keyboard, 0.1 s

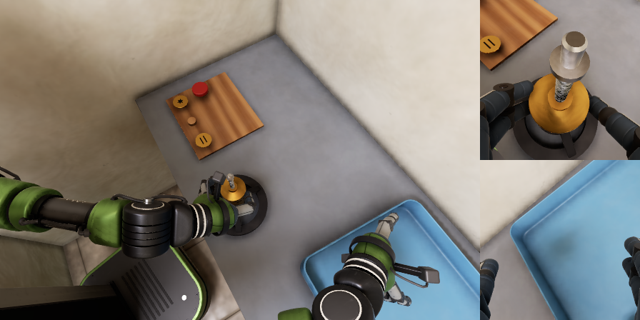R 268 550 39, 67 74 11, -7 21 -98, 126, tips 0 -75 146, 12 74 147, -12 74 147. L -47 581 188, 25 74 62, 93 0 -37, 54, tips 0 36 145, 12 -35 146, -12 -36 146. Base. Camera 1522, -5 91 41, 100 5 0

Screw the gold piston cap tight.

L> a1 f3 w2 e7 x18 thumb 0 -15 -12 index 0 13 -7 middle 0 14 -7
